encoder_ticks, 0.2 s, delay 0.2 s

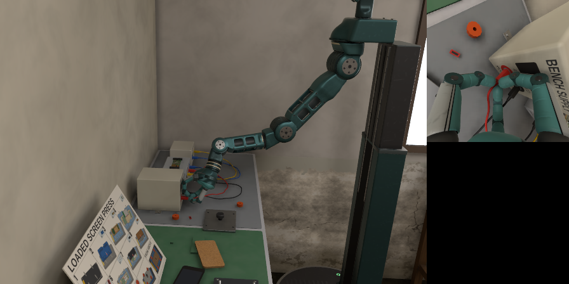R joints -12 35 48 36 -63 51, 665 163 44, 62 1 -78, 37 -89 27, 8, tips 0 -14 136, 9 5 134, -11 6 135. Torso joints 723. Base. Camera 488 1626 791, 5 -94 -33, -100 -6 3
1915,2441,2592,2456,1330,2626,8,0,-14,136,9,5,134,-11,6,135,723,0,0,2048

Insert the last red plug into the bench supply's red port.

1915,2440,2593,2456,1330,2627,21,0,-19,136,17,10,137,-16,10,136,723,0,0,2048
